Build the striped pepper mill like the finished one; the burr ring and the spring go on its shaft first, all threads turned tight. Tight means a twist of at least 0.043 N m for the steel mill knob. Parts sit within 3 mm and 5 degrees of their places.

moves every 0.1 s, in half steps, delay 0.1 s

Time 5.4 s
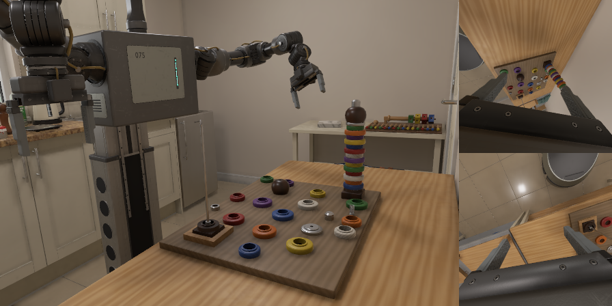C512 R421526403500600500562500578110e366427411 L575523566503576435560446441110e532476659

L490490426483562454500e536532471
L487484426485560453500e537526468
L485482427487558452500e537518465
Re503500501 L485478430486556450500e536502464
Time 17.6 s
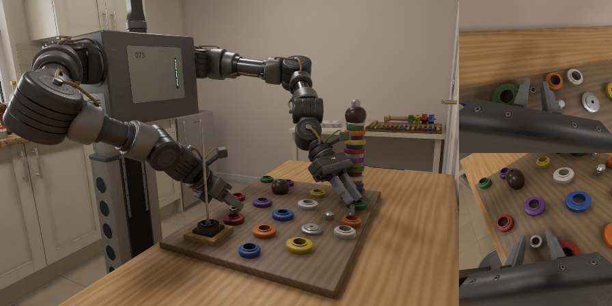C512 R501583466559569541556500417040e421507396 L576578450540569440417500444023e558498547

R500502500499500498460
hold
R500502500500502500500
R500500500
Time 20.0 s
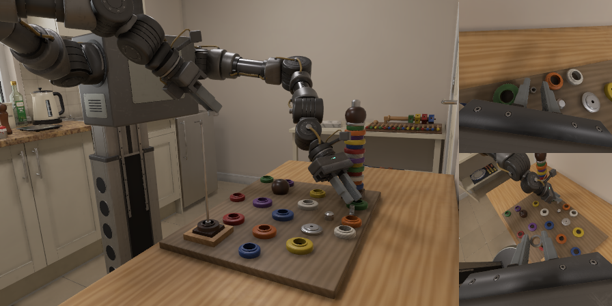C512 R491515444561569538553500415024e394459391 L576578451540569440417500444023e558498547

R471496433e444508501
R484502463
hold
hold
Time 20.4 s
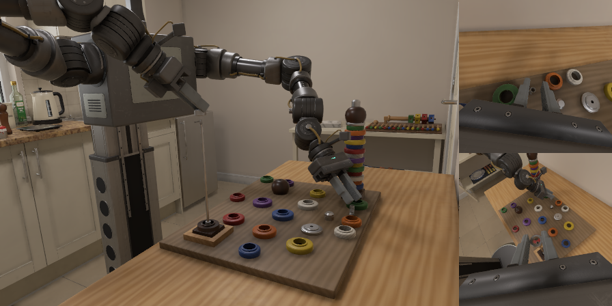C512 R485514432562569538553500415024e381461391 L576578450540569440417500444023e558498547

hold
hold
R500536500 L501514502501498502500
R501572502501502502500 L500526504
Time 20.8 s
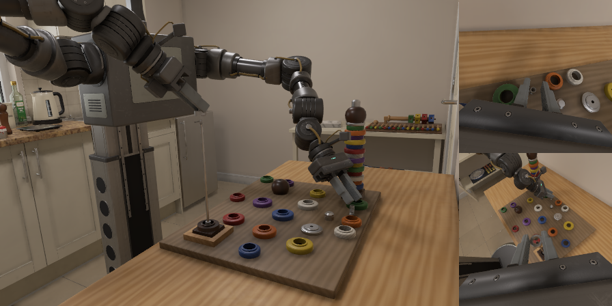C512 R486514433562569538553500415024e381461391 L576578450540569440417500444023e558498547

R501604502501502502500 L501532506500498500500
R502610499 L501524502500498500500
R500614500e515554491 L501514502
R498612501e516554492 L500504500500500500477
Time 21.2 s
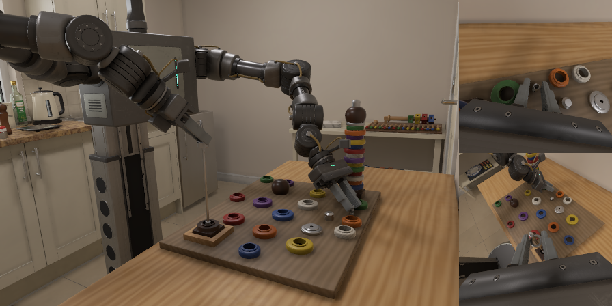C512 R486534433561569538552501415024e384470389 L576584451541570441418500443023e558501547

R498614501e520556495
R498614501 L498500501500502500500
R499614498
R499608498
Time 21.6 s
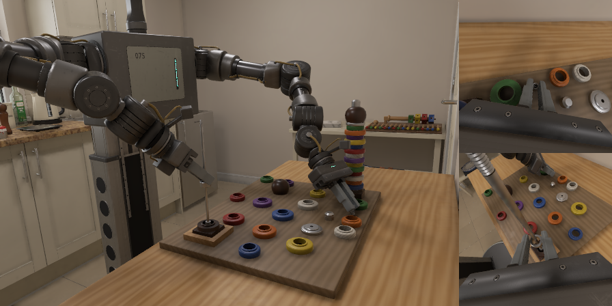C512 R486556433561569538552500415024e388481388 L576584451541570441417500444011e558502547

R498594501 L500500500
R498574501 L500496500
R500542500 L497472499500502500500
L490442499500506500500e510454505
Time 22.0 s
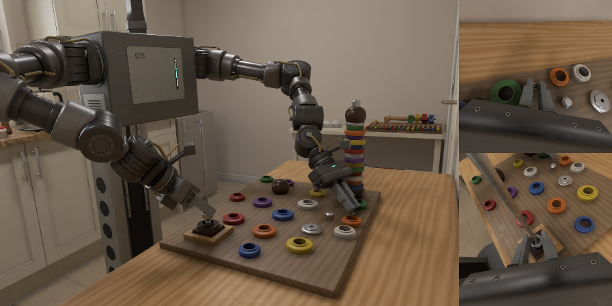C512 R486574433561569538552500415024e392493388 L576584451540570441417500444011e558502547

L469418496500512500500
L451414493500518500500
L442426489500520500500
L450446491500518500500
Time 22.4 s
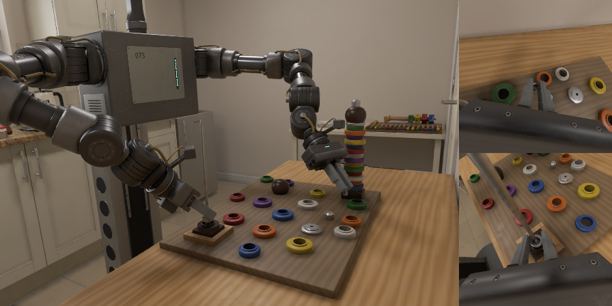C512 R486575433561569538552500415024e392494388 L569568450535569437413500451011e560492549

L468472494
L487490498
hold
hold
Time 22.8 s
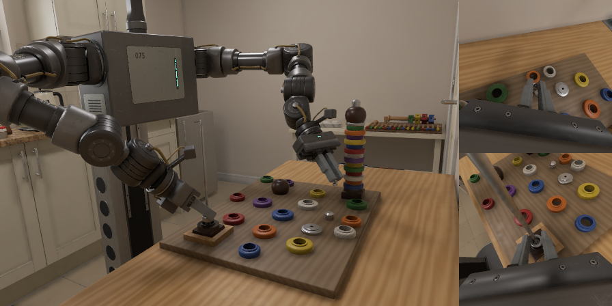C512 R486575433561569538552500415024e392494388 L564563449531569435410500457011e560487549

R498504501
R498506501
hold
R501502502
R501502502
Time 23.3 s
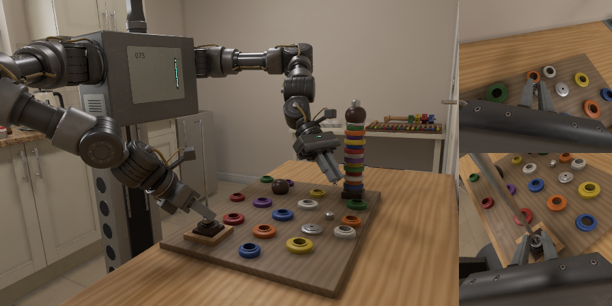C512 R486575433561569538552500415024e392494388 L564563449531569435410500457011e560487549

R500504500
R500506500
R500508500
hold
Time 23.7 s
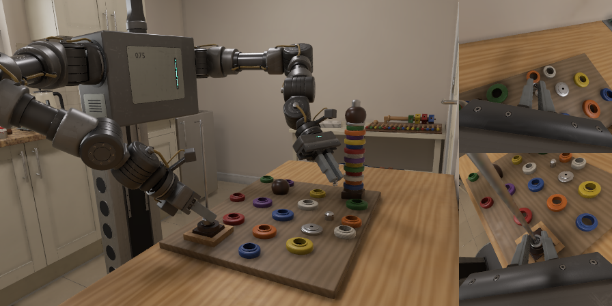C512 R486576433561569538552500415024e392495389 L564563449531569435410500457011e560487549

hold
hold
R498502501
R500504500
R500504500
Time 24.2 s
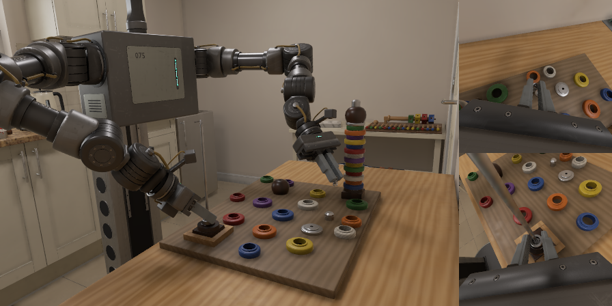C512 R486577433561569538552500415024e393495389 L564563449531569435410500457011e560487549

R500502500500500500516
hold
hold
hold
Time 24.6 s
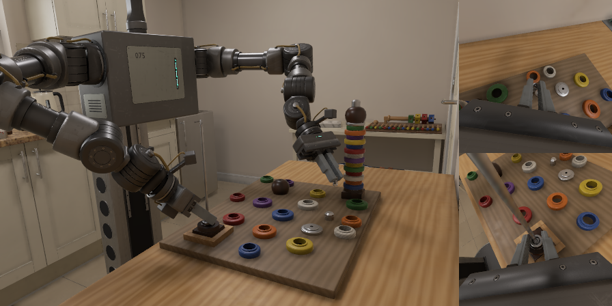C512 R486578433561569538552500415032e393496389 L564563449531569435410500457011e560487549

hold
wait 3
R481488484e480482498 L476480496500506500500
R462476462500500500530 L450460491500514500500
R457464435 L426440487500520500500
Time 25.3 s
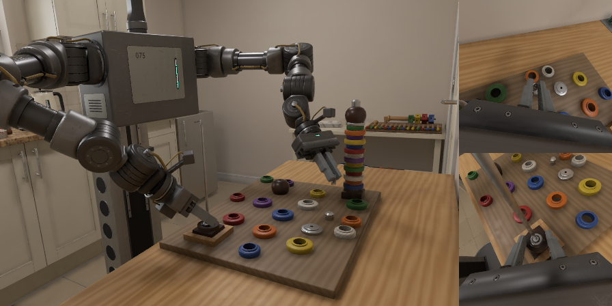C512 R484576431561570538552500415040e392495389 L562561449530569434409500459011e560487549

R466462418 L412434486502524499500
R484460402 L408428484500524500500
R497464401 L411430485501524502500
R505470412 L412430484501524502500
